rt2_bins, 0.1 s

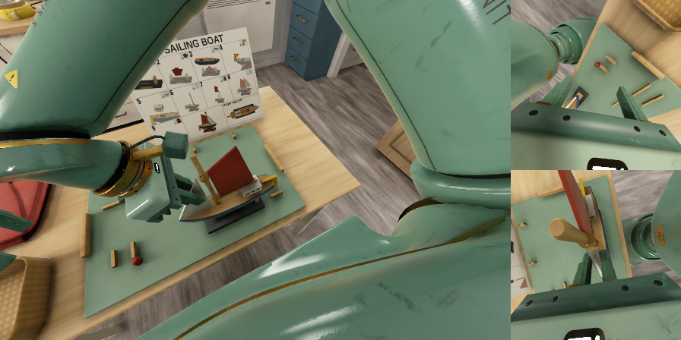R 342 14 183, -1 -42 -91, -100 1 1, 17. L 378 291 207, -32 -32 -89, 86 29 -41, 82. Base. Camera 167 -30 489, 48 -24 -84, -44 -90 0

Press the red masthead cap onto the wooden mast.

0 129 130 133 128 128 128 216 128 128 128 128 128 128 66 128 128 128
